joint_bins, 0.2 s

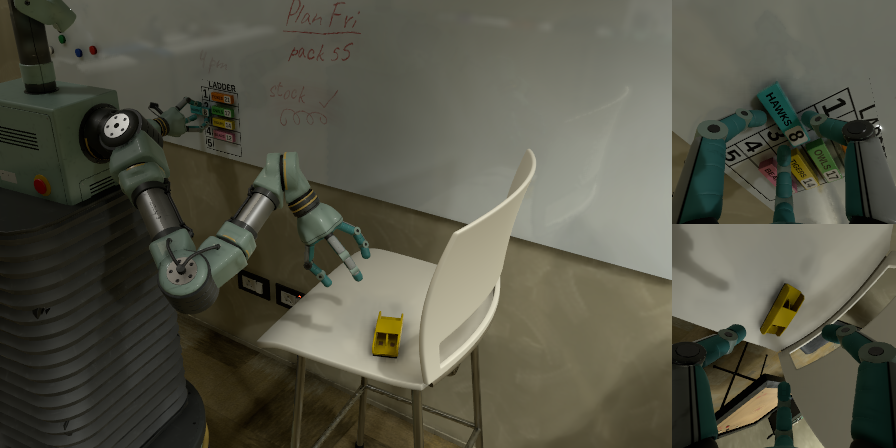R joints -49 43 76 130 92 -134 103, 127 -676 860, 11 -56 -82, 25 -79 56, 95, tips 0 -56 146, 48 28 146, -48 28 146. L joints 61 37 -80 95 -13 -57 -67, 724 162 908, 99 -15 1, -1 1 100, 47, tips 0 31 146, 27 -15 146, -28 -16 146. Torso joints 265. Base. Camera -886 -1164 1521, 80 41 -44, 46 -89 0

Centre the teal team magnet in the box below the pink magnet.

128 128 128 128 128 128 128 171 128 128 128 128 128 128 128 128 128 126 126 128 123 123 131 131 63 128 126 128 126 129 127 130 129 127 128 128 128 128
